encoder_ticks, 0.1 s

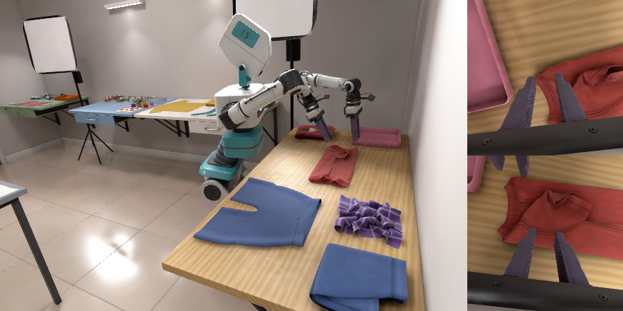R joints 120 9 -111 104 -92 76 107, 483 -20 861, 46 -12 -88, -24 -97 1, 31. L joints 107 -1 -112 45 -66 80 23, 618 21 857, 14 -3 -99, -33 -94 -2, 32. Torso joints 212. Base. Camera 415 -1455 1369, -27 89 -38, 96 26 -8
3415,2148,786,3230,1006,2918,3263,31,3265,2035,773,2559,1294,2959,2313,32,212,0,0,2048

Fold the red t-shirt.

3386,2089,787,3168,997,2913,3277,31,3255,2023,769,2558,1294,2948,2357,32,212,0,0,2048
